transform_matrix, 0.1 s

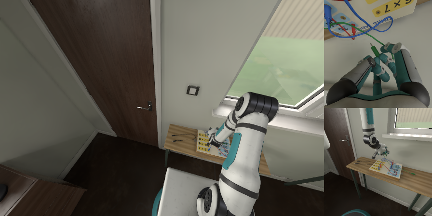R 613 -116 166, 74 -21 -64, 67 29 68, 16, tips 0 28 100, 23 -8 146, 8 5 144, -8 5 144, -24 -7 146. Base. Camera 19 206 1016, 65 17 -74, 25 -97 0
matrix: -0.044 0.672 0.740 0.613 0.934 0.291 -0.208 -0.116 -0.355 0.681 -0.640 0.166; gripper: 0.016; thumb: 0.000 0.028 0.100; index: 0.023 -0.008 0.146; middle: 0.008 0.005 0.144; ring: -0.008 0.005 0.144; little: -0.024 -0.007 0.146
base: 0.000 0.000 0.000

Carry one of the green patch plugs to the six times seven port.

matrix: 0.079 0.660 0.747 0.613 0.965 0.136 -0.223 -0.104 -0.249 0.739 -0.626 0.158; gripper: 0.001; middle: 0.002 0.005 0.142; ring: -0.001 0.004 0.141; little: -0.023 -0.008 0.146
